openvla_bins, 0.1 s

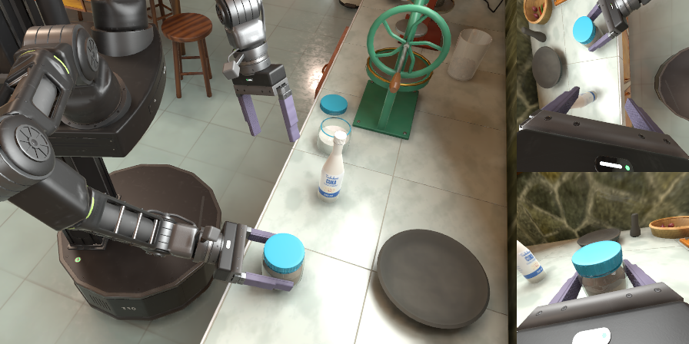R 59 189 860, 96 24 15, -9 74 -66, 85. L 33 -87 900, 27 83 49, -71 -17 68, 101. Camera 815, 1 -66 -75

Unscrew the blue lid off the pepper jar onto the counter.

128 116 139 128 122 121 153 128 128 128 135 143 138 235
